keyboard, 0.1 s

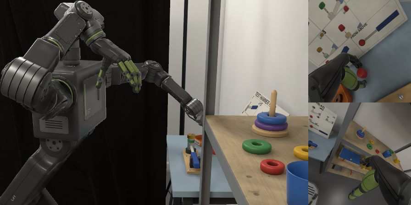R -102 212 1000, 0 100 0, 97 0 -23, 96, tips 15 -12 123, 21 106 124, 4 106 125, -13 107 122, -28 104 102. L 290 616 1524, 0 100 0, -100 0 5, 48, tips 15 -15 125, 24 -78 125, 7 -78 126, -10 -40 66, -21 -39 59. Base. Camera 636, 0 25 97, 100 -1 0

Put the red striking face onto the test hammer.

L> x1
